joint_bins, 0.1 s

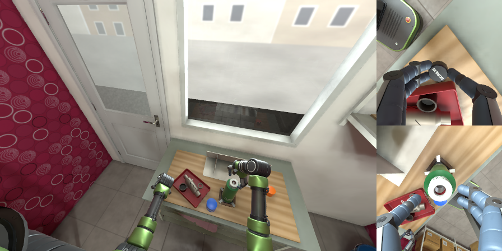R joints 8 3 113 25 -84 143, 518 -235 266, -1 0 -100, -83 -56 1, 62, tips 0 -40 145, 12 39 147, -12 39 146. L joints -9 1 82 -28 -57 -129, 510 190 73, -5 -3 -100, 85 52 -5, 26, tips 0 22 145, 12 -20 146, -12 -22 147. Torso joints 828. Base. Camera 118 6 1022, 75 6 -66, 8 -100 0

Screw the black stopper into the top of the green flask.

128 129 132 127 124 132 142 128 128 128 128 128 128 128 128 128 127 128 133 128 122 128 21 128 128 128 128 128 128 128 128 128 128 128 128 128
